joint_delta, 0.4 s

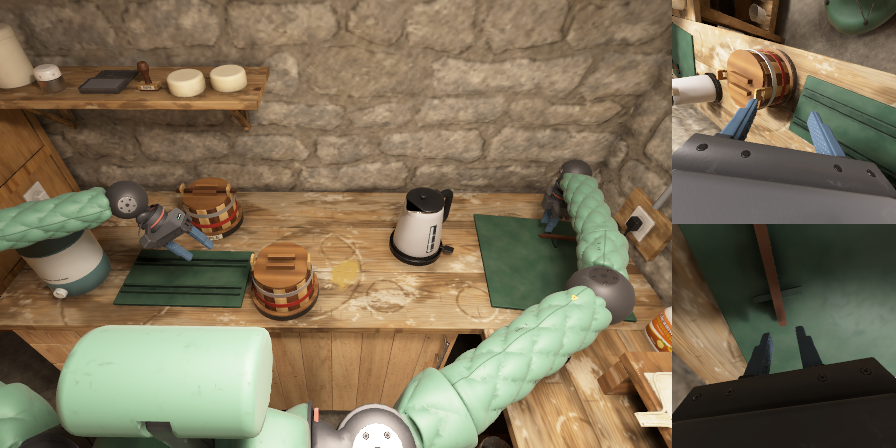R joints 107 67 -120 49 -76 84 79, 770 -937 990, 0 0 -100, -99 16 0, 33. L joints 124 61 -113 129 126 -57 54, 574 149 1146, -3 -56 -83, 4 82 -56, 70. Torso joints 642. Base. Camera -91 -176 1873, 71 -4 -70, -5 -100 0

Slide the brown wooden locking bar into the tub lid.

R485498502494506490504495 B500500500
